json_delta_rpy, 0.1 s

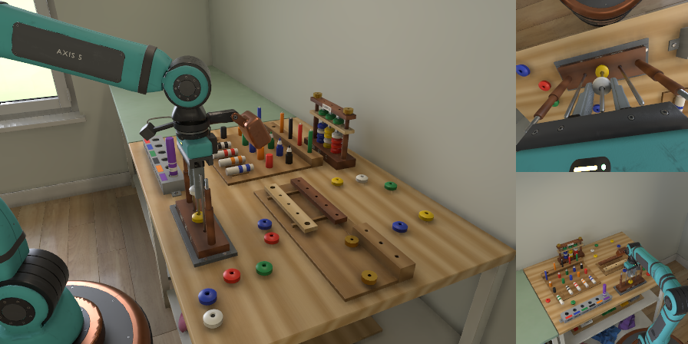R 416 -181 868, -1 0 -100, 19 98 0, 31. Base. Camera 134 -838 1258, 49 74 -45, 83 -56 -1

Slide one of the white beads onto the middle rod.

{"arm": {"position": {"x": 0.4, "y": 1.0, "z": -3.7}, "rotation": {"roll": -0.3, "pitch": -0.1, "yaw": 0.0}, "grip": 0.42}}
